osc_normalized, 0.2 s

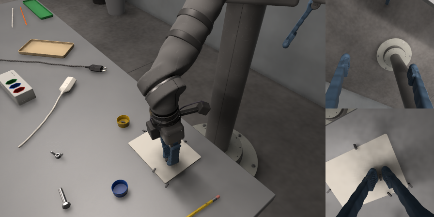R 635 -207 19, -6 9 -99, 84 55 0, 10. L 415 130 248, 0 0 -100, -39 -92 0, 124. Camera 1062 -161 596, -72 -11 -68, -16 99 0

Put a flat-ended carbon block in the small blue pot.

[0.001, -0.006, -0.013, 0.000, 0.000, 0.000, 0.92, 0.000, 0.000, 0.000, 0.000, 0.000, 0.000, -1.00]
